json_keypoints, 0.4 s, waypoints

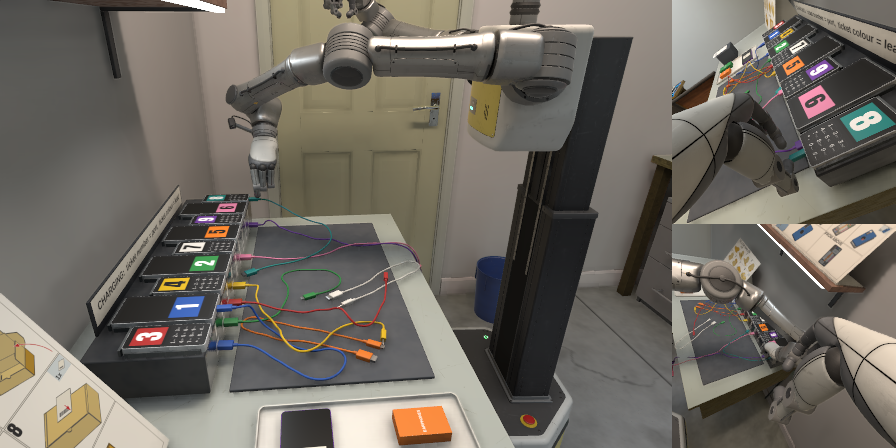R 478 -171 519, -13 13 -98, 72 69 0, 12, tips 16 31 122, 18 71 124, 7 47 80, -11 44 71. L 708 63 95, 8 0 -100, 15 -99 1, 7, tips 17 -34 122, 18 -68 124, 7 -47 79, -11 -44 71. Base. Camera 516 1117 487, -1 -91 -41, -100 1 0
{"right": {"points": [493.6, -185.8, 636.8, 466.8, -182.0, 518.8, 490.1, -159.5, 518.6], "thumb": [16.4, 30.8, 122.2], "index": [17.9, 71.4, 123.9], "middle": [7.1, 47.3, 80.0], "ring": [-10.7, 43.7, 70.8]}, "left": {"points": [698.2, 63.0, 214.4, 709.5, 50.1, 94.8, 705.5, 76.6, 94.6], "thumb": [17.0, -34.4, 122.3], "index": [18.3, -67.9, 124.1], "middle": [6.6, -47.1, 79.5], "ring": [-10.6, -43.6, 70.8]}, "base": [0.0, 0.0, 0.000]}

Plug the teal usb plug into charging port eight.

{"right": {"points": [492.5, -185.2, 637.2, 465.9, -181.4, 519.2, 488.9, -159.3, 519.0], "thumb": [16.5, 30.1, 122.2], "index": [17.9, 71.3, 123.8], "middle": [7.1, 47.0, 79.6], "ring": [-10.8, 43.9, 70.6]}, "left": {"points": [667.8, 125.3, 243.1, 677.9, 110.5, 123.7, 672.5, 136.9, 123.0], "thumb": [16.8, -34.6, 122.3], "index": [18.2, -67.4, 124.0], "middle": [6.5, -47.3, 79.8], "ring": [-10.6, -43.8, 70.6]}, "base": [0.3, 0.0, 0.000]}
